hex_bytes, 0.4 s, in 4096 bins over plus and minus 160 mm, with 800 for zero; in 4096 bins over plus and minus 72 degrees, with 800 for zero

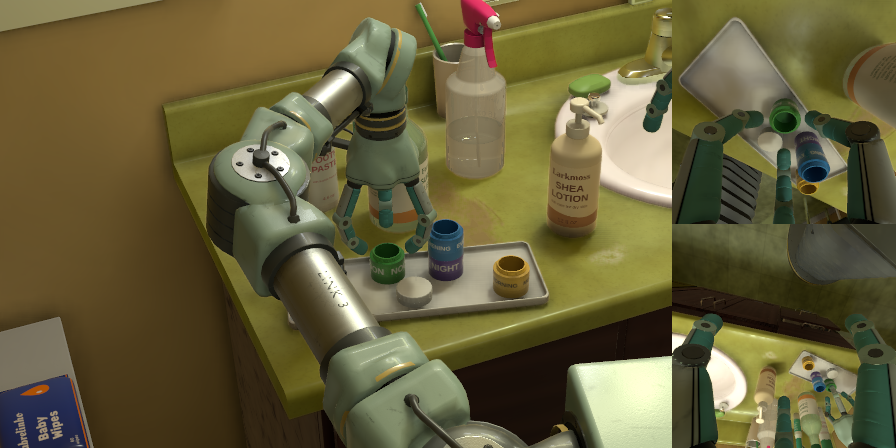R 347 598 983, 0 100 0, -100 0 -6, 142, tips 0 -82 147, 71 41 147, -71 41 147. L 14 786 1135, 0 100 0, 3 0 100, 54, tips 0 36 147, 30 -18 146, -30 -18 147. Base. Camera 853, -3 56 83, 100 6 0

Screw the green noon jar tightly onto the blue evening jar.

8008008008008008000008008008008008008008008008008018048108007FF7EA9CE800800800800800800800800800800800800
